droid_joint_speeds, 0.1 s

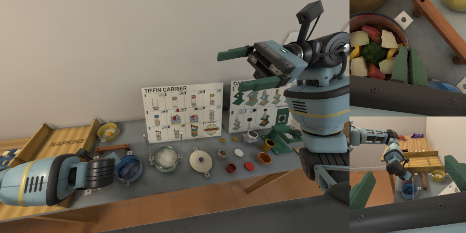R joints 70 40 -6 111 -56 79 -39, 430 -179 454, -2 99 -12, 99 4 17, 110. L joints 91 48 -101 128 -152 102 125, 434 271 56, 49 41 -77, 65 -76 0, 4. Torso joints 436. Base. Head -7 45. Camera 179 -10 569, 70 -9 -71, -13 -99 0

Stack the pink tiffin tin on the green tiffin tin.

[0.01, 0.00, -0.01, 0.00, 0.00, 0.00, 0.01, 0.00, 0.53, 0.08, -0.01, 0.31, 0.51, 0.17, 0.03, 1.00, -0.001, 0.000, 0.000, 0.00, 0.00, 0.00]
